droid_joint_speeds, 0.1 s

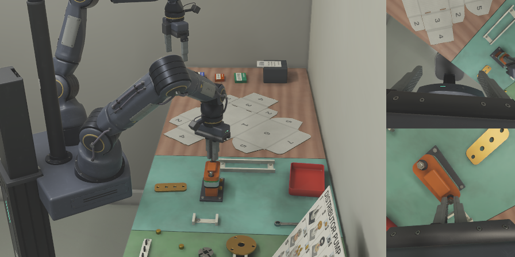R joints 45 33 50 113 -55 60 -168, 412 -266 969, 0 0 -100, -40 92 0, 11. L joints -36 28 -1 71 -16 93 36, 445 30 1232, 0 0 -100, 0 -100 0, 110. Torso joints 579. Base. Camera -436 -1711 1911, 42 79 -45, 87 -49 -3

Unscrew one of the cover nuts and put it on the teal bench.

[0.01, 0.00, 0.01, 0.00, 0.00, 0.00, -0.05, 0.81, 0.00, 0.00, 0.00, 0.00, 0.00, 0.00, 0.00, 0.00, 0.000, 0.000, 0.000, 0.00]
